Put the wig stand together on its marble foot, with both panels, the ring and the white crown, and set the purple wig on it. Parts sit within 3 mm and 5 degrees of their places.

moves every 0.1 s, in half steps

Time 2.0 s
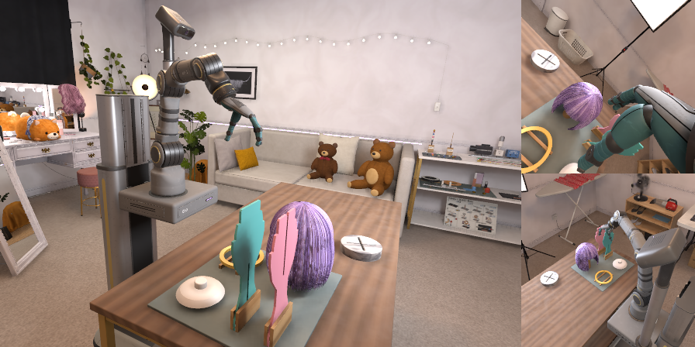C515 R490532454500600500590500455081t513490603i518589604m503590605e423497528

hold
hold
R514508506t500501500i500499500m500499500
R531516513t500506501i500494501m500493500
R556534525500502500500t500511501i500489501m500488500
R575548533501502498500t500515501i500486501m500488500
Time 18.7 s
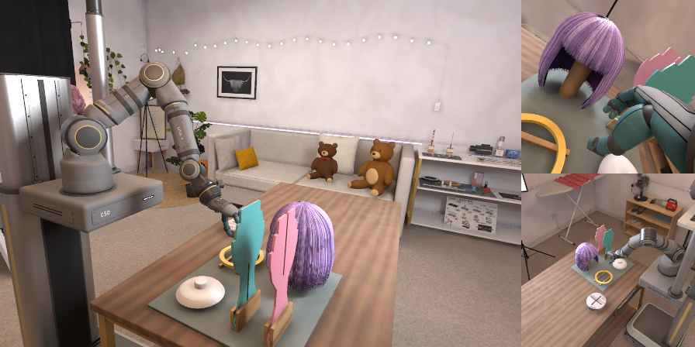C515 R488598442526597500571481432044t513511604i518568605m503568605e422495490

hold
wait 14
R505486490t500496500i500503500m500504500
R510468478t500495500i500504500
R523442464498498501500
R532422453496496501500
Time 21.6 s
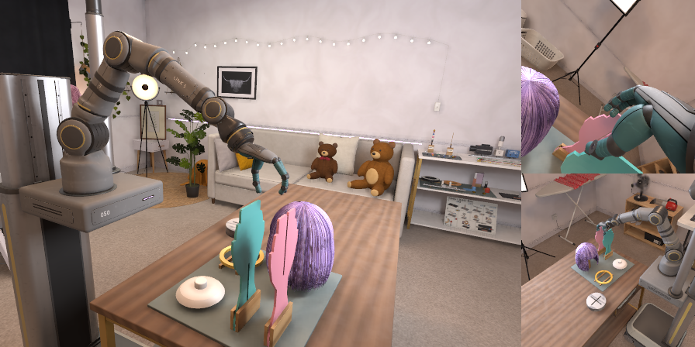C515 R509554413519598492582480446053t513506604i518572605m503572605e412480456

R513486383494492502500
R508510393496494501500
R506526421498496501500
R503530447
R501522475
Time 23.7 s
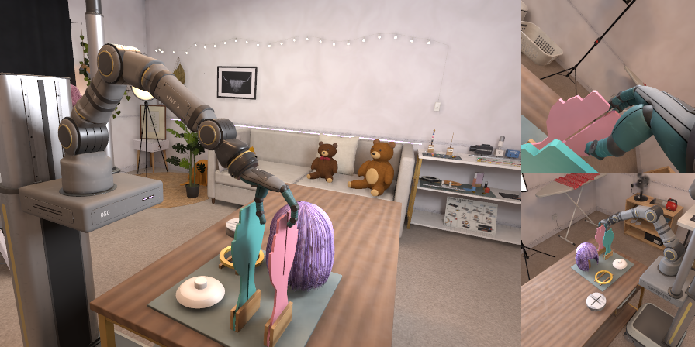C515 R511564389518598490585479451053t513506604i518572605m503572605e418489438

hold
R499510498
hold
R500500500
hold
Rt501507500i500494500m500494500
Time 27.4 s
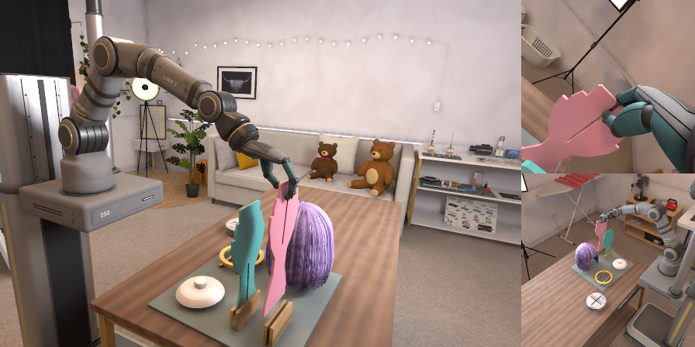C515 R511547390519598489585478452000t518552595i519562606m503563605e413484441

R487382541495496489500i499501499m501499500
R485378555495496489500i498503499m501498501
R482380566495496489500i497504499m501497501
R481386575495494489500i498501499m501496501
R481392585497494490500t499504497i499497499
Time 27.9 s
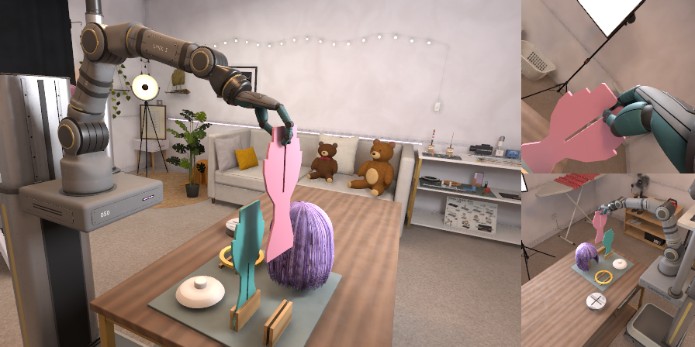C515 R509525399526595486584470455000t518553594i516566605m504562606e402476451

R482400593498492492500t499505497i501494499m500497498
R481416604498492494500
R480438615499492496500
R477468626501492498500i502496501m499501499
R476492630502492499500
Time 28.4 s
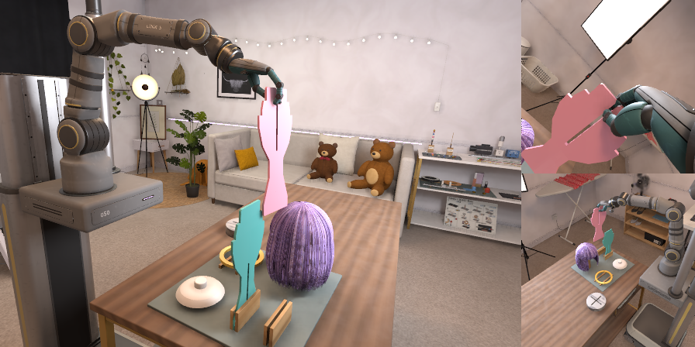C515 R505506421532594485585465460000t518554595i517564604m504562605e390471459

R476516630502490501500i502496501m498500499
R476530630503490503500i502495501m499498499
R478542628503490503500i501494500m500496499
R477548626504492505500i500493499m501494499
R476554622504492505500
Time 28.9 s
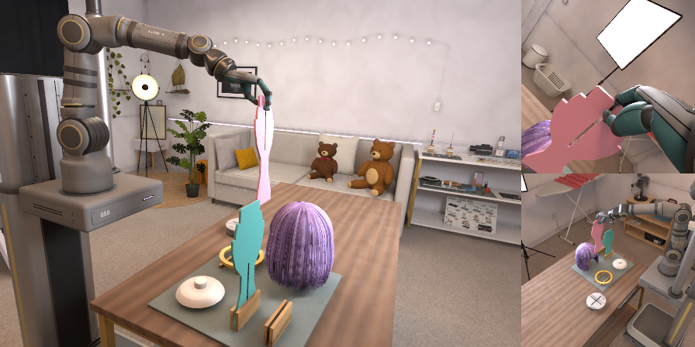C515 R499512452532594489588466466000t518553595i519563606m503563605e382470463

R475558620504492507500
R477562618504492507500i498500499m501499500
R477564618504492507500i497501499
R476566616504492507500i497501499m501499500
R476568614502492506500i498498499m501497500
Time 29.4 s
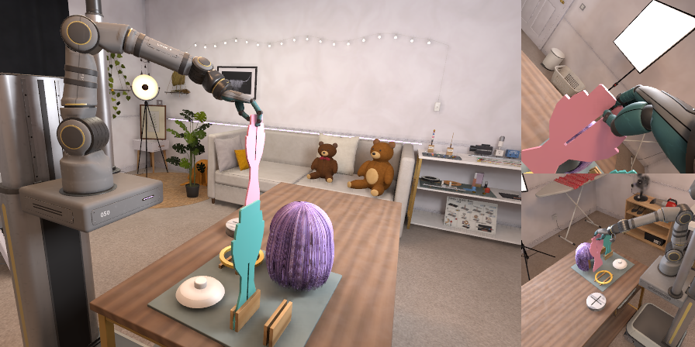C515 R494524476528596493591471470000t518554595i517565605m504563605e383470465

R477572613502492506500i500495499
R477574611504492505500i502492499m500496499
R478576609504494505500
R477580605503494503500
R479582596i501498501m499499500
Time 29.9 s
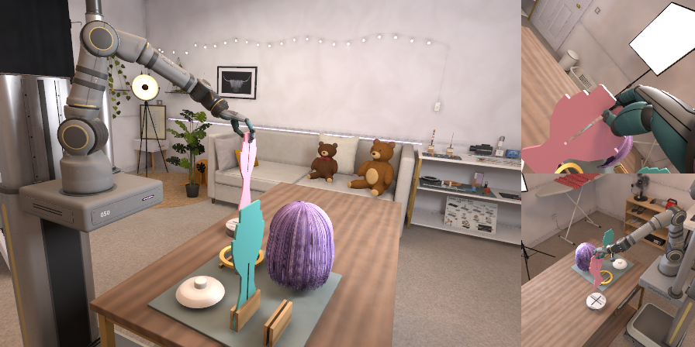C515 R489542503524597496593475474000t518553595i517563605m504563606e393472468

R481584585502496501500i501497501m499499499
R485572563
R491556540i501494500
R495530518500500500500i501493499m500496498
R497512505m501495498
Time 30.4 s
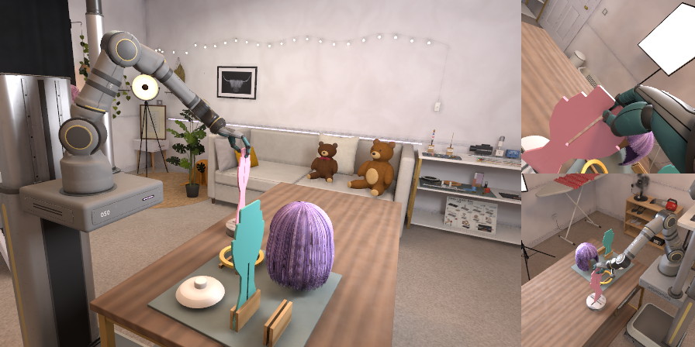C515 R486556517524597497594476476000t518553595i518563606m503564605e403476473

hold
hold
hold
hold
R501498496
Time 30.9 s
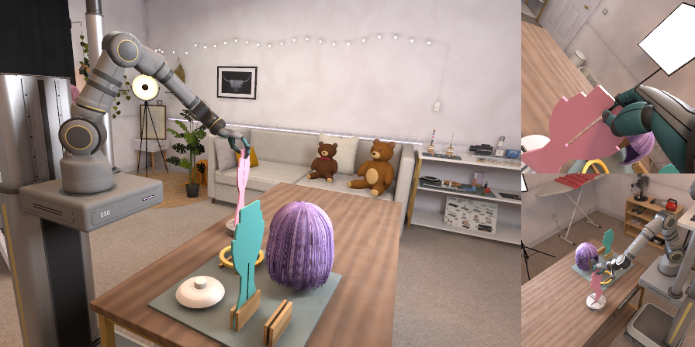C515 R486557517524597497594476476000t518553595i518562606m504563605e404476473

hold
R500496494
R501496496
hold
hold
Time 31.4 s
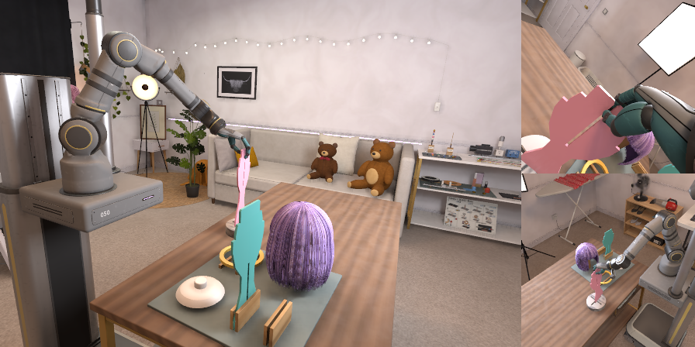C515 R486557517524597497594476476000t518553595i518562606m504563605e403476473

hold
R499500498502504499500
R499502498503508497500
R502504499505514496500
R502504499505514496500
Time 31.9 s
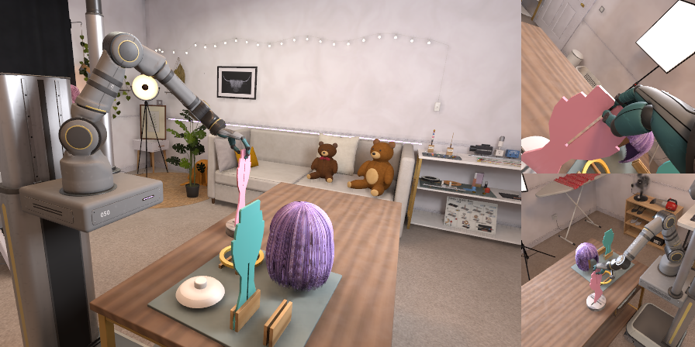C515 R486557517525597497593476473000t518553595i518562606m504563605e404476474

R502504499505516496500
R500504500505516494500
R500504500505516494500
R502504499505514494500
R502508499505510496500
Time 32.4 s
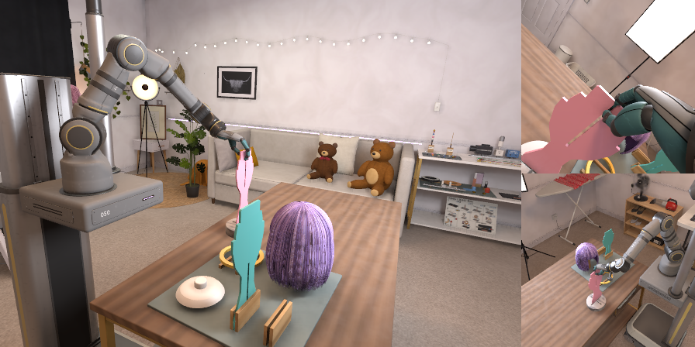C515 R486559517527596498588474461000t518553595i518562606m504563605e407478476

R501512498504508499500
R499516498502504499500
R499514498
R499508496
R498504494
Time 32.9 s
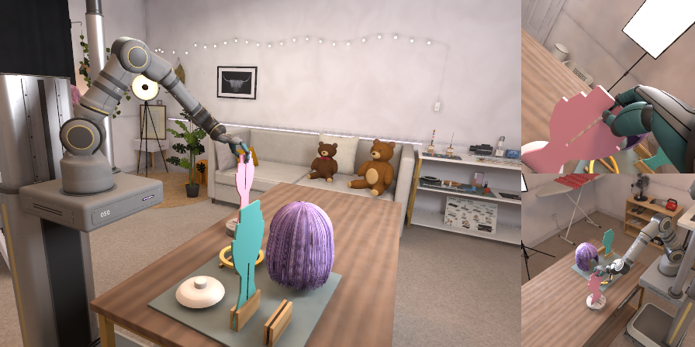C515 R487562517529596498586473457000t518553595i518562606m504563605e408479477

R498500492
hold
R500502500498500501500
R504506507497500503500
R507510510495500504500
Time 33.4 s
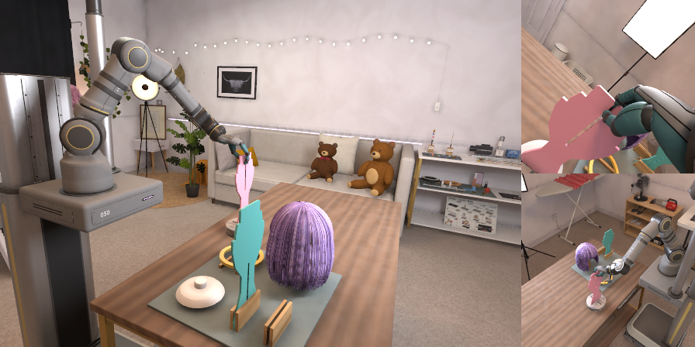C515 R486562517528596498586473457000t518553595i518562606m504563605e409480477

R508514512495500504500
R507514510494500502500
R505516509
R503514503
R500512500
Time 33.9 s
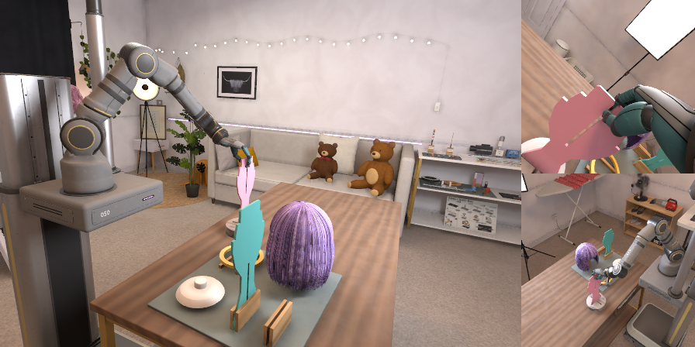C515 R488566520526596494587474458000t518553595i518562606m504563605e413483479

R499508498
hold
hold
hold
Rt496485507i500509500m500507500
Rt496485508
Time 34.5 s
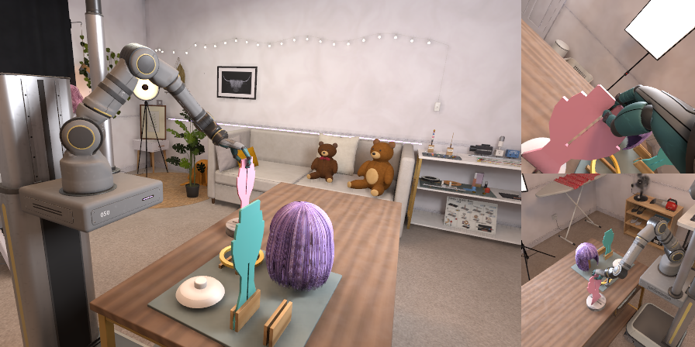C515 R488567520527596494587473458000t518552596i519564606m504564605e413483480

Rt497484508i499509500m501507501
Rt497485505i500507499m500507500
Rt498490502i500503499m500504500
Rt498493501i500501500
Rt498493500
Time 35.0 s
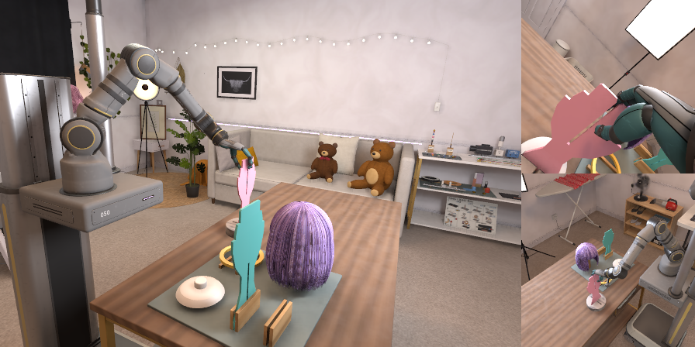C515 R488567520527596494587473458030t513531604i518574605m504573605e413483480

Rt498494500
Ri500499500
hold
hold
R499480498
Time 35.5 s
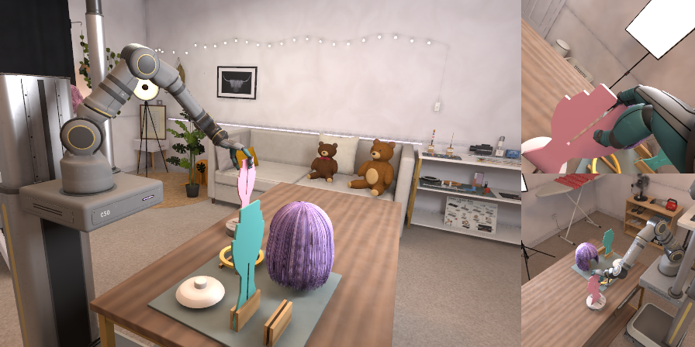C515 R488567520527596494587473458036t511525604i518573606m504573605e413483480

R499462498
R501440498
R501434496
R501436481
R501444460
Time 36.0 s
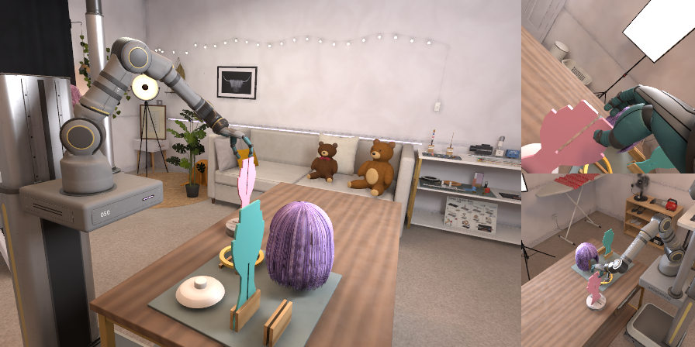C515 R488555518527596494587473458036t511525604i518573606m504573605e408479477

R502452429
R503458399499502502500
R503468378
R504474365499504502500
R502480360499504502500
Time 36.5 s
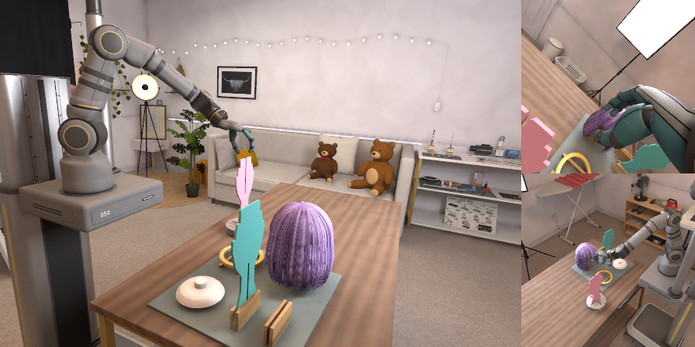C515 R489547496525596493587474457036t511525604i518573606m504573605e397473469

R501482358
R503486357499504504500
R503490357
R504492359499504504500
R504494359499504502500
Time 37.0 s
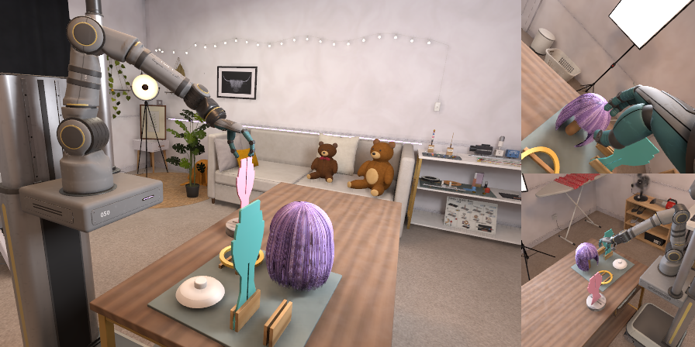C515 R489545466523597492586476455036t511525604i518573606m504573605e386470464

R504496359499506502500
R504500359499504502500
R503502357499504502500
R503504357499504504500
R503506357499504502500
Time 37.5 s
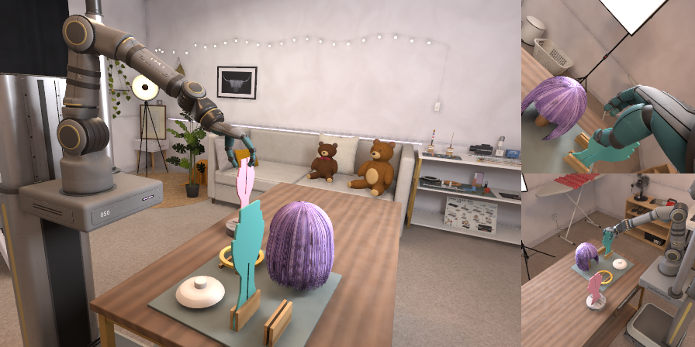C515 R490545438520598491586478453036t511525604i518573606m504573605e387470461

R504510359499504502500
R502514360499504502500
R502518360
R502526368499502502500
R502532380
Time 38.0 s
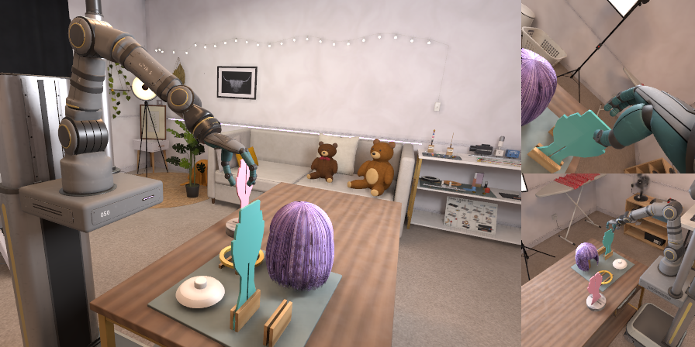C515 R490550406518598490585480451036t511525604i518573606m504573605e395473452

R500536410
R501534439
R499524469
hold
hold
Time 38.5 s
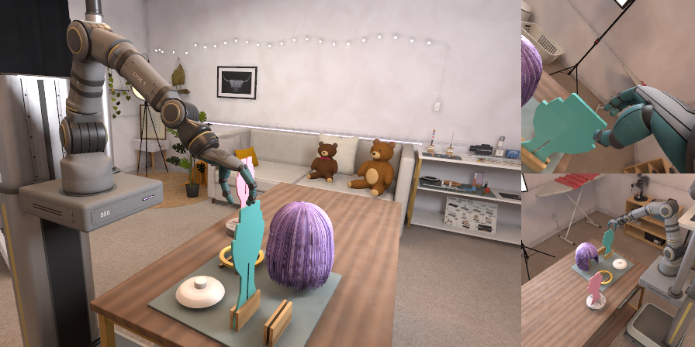C515 R490555396518598490585480451036t511525604i518573606m504573605e398476443

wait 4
R500500500
hold
hold
hold
R500514500
R501530498
R501548498499500498500
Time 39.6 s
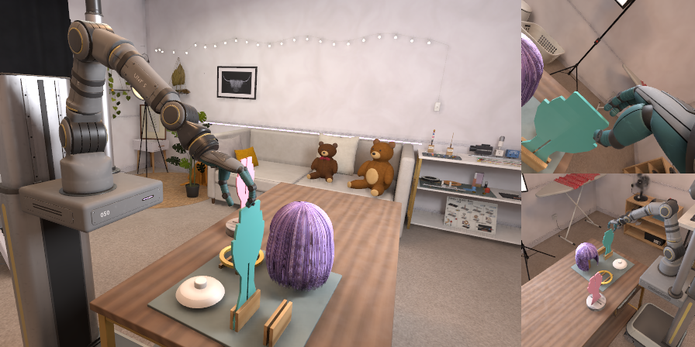C515 R490557396518598490585480451036t511525604i518573606m504573605e399476444

R501554498
R500550500
R500540500
R499522498498502501500
R499510498
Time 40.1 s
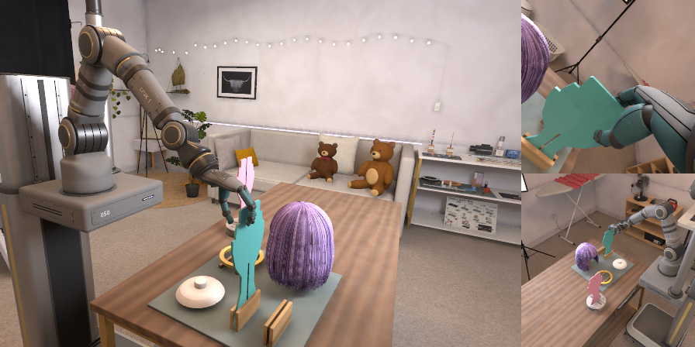C515 R491566396518598490585479451036t511525604i518573606m504573605e405479443

hold
R499500498500500500500
hold
hold
hold
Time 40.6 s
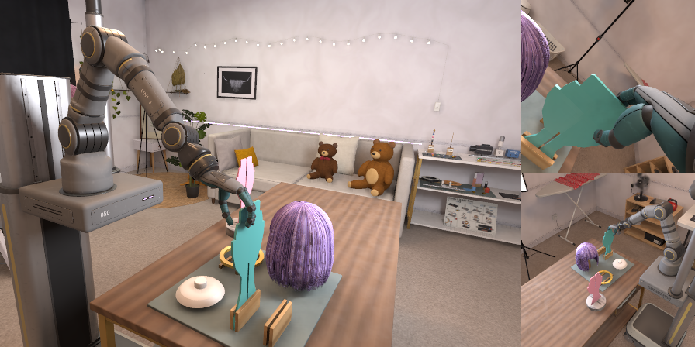C515 R490567396518598489584479451036t511525604i518573606m504573605e406479444

Rt501507500i500495500m499494501
Rt502514497i500491500
Rt502515495m500494500
Rt503515494i500493500m500493500
Rt503514494
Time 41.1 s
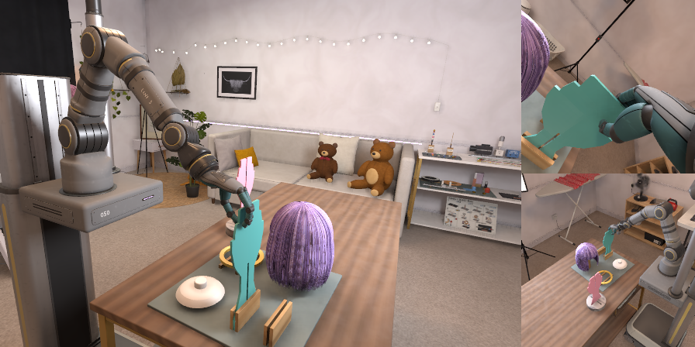C515 R490567396518598489584479451009t514542599i518563606m503565606e406479444

Rt503513493
Rt503512494
Rt502510494i499498499m500498499
Rt503511492
R500498500t503512490i499497499m500496498
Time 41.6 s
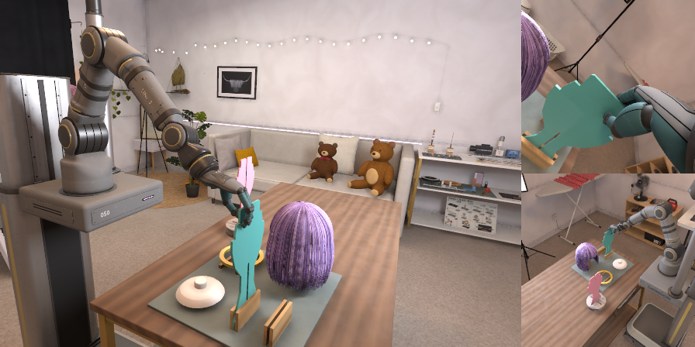C515 R491567396518598489584479451000t516552595i518564605m503564605e406479444

Rt503512490i499495499m501495498
Ri499493499m501493498
Rt502510492
R500496500i500494500m500493499
R500484500
R500466500
R499446498
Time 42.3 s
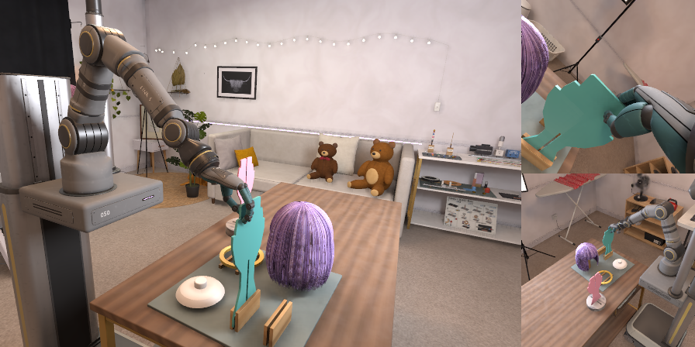C515 R491564396518598489584479451000t516553594i518564606m504564605e405478444

R499436498
R499436498
R499448498
R500466500
hold
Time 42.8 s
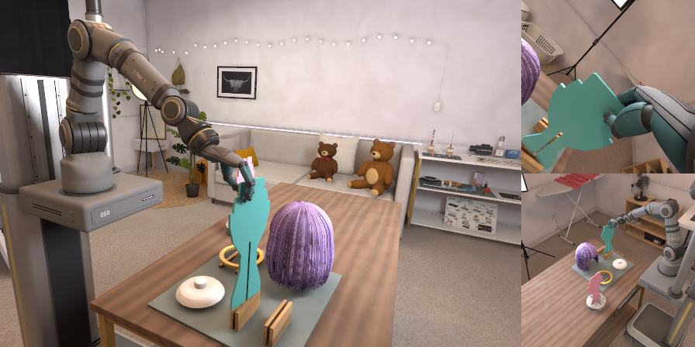C515 R491553396518598489584479451000t517553594i517564606m504562605e398476445

hold
R499500498
hold
hold
hold
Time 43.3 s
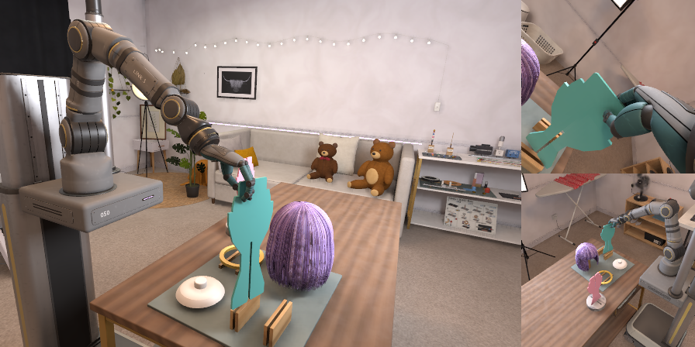C515 R491553396518598489584479451000t517553594i517565606m504561605e398476445

hold
R500482508
R502464522500498500500
R502440548500490500500e463484515
R502426570500480500500e451482519
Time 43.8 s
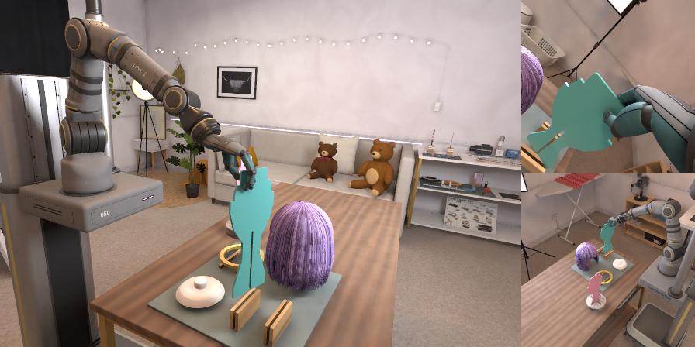C515 R491548399518598489585479452000t517553594i517565606m504561605e396474447

R502420589500468500500e447482524
R501420600502460499500e455484537
R499428602502454501500
R498434599502452501500
R498442592502450501500
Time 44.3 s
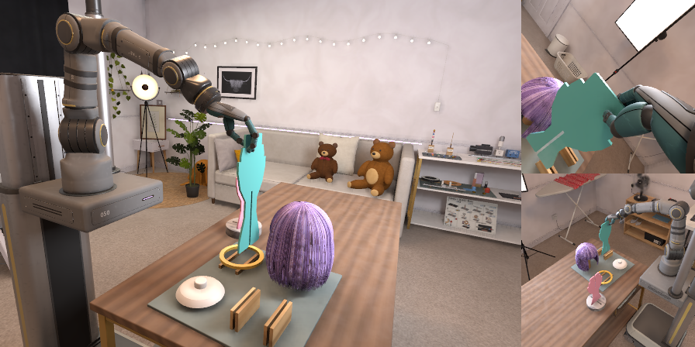C515 R490531421520598496596480480000t517553594i517565606m504561605e386471455

R499444586502450499500
R499446582502450499500
R498446578502450499500
R498450578502450499500
R498452576502450499500
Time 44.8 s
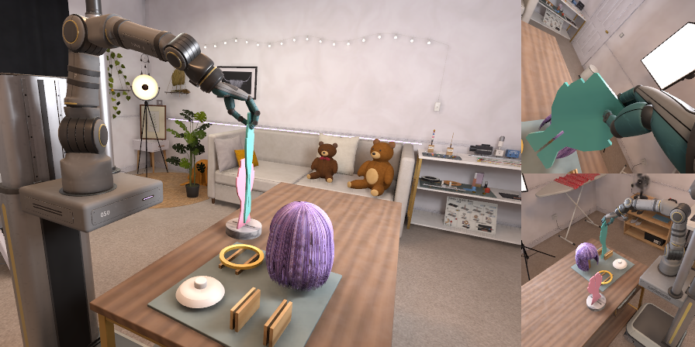C515 R490520439520598503597480516000t518553594i517565606m504561605e385470463

R497452574502452501500
R499454573502452501500
R498454571502452501500
R499456573502452501500
R499456573502452501500
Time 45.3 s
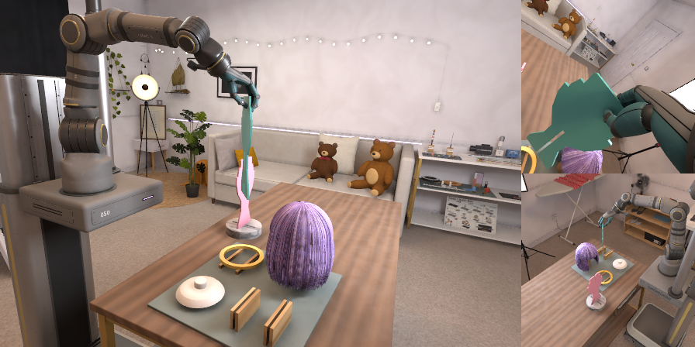C515 R489511456516598510585481549000t518553594i517565606m504561605e386470459

R500456575502452501500
R502454577502452499500
R503454580502452499500
R504454582502452499500
R505454586502452501500
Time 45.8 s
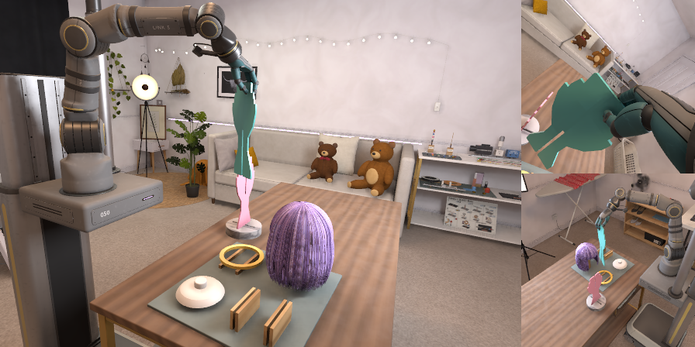C515 R490501474511598516562481576000t518553594i517565606m504561605e392473449

R508454591502452501500
R510454597502452501500
R516456608502452499500
R519458613502454499500
R526468615502462499500
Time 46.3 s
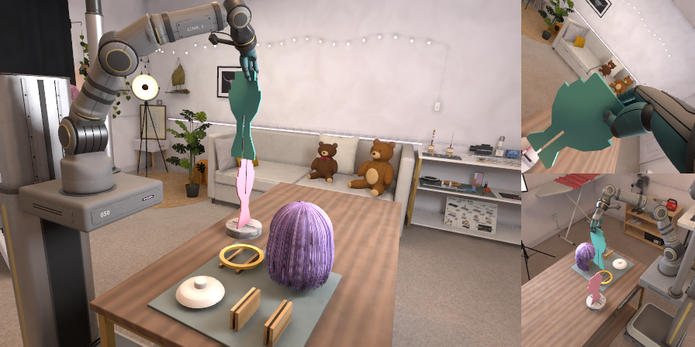C515 R492493494505598519535481592000t518553594i517565606m504561605e412482447

R528480607502470501500
R522496587
R515508564502492499500
R508508533
R503502511
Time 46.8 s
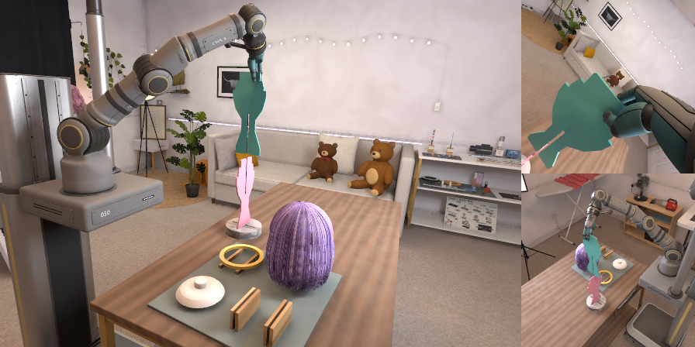C515 R497493512501598520523480595000t518553594i517565606m504561605e428493463

hold
hold
hold
hold
hold
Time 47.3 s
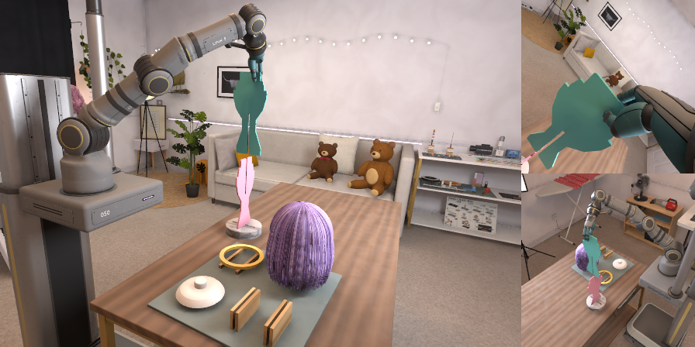C515 R497493512502598520523480595000t518553594i517565606m504561605e428493463

R497496497
R496496495
hold
hold
hold
